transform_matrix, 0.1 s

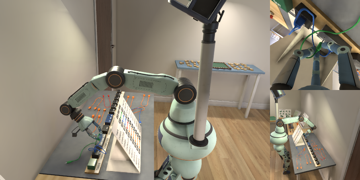R 453 57 91, -75 12 -65, -1 -99 -17, 12, tips 0 -4 146, 27 14 146, -2 7 146. Base. Camera 190 1021 843, 6 -91 -41, -100 -8 4
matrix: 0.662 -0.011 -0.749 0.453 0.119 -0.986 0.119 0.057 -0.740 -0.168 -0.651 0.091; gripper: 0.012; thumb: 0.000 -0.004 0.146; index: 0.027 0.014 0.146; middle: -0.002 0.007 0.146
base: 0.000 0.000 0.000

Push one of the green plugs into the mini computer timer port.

matrix: 0.654 -0.013 -0.756 0.449 0.093 -0.991 0.098 0.058 -0.750 -0.134 -0.647 0.085; gripper: 0.000; thumb: 0.000 0.005 0.141; index: 0.017 0.009 0.142; middle: 0.007 -0.004 0.139
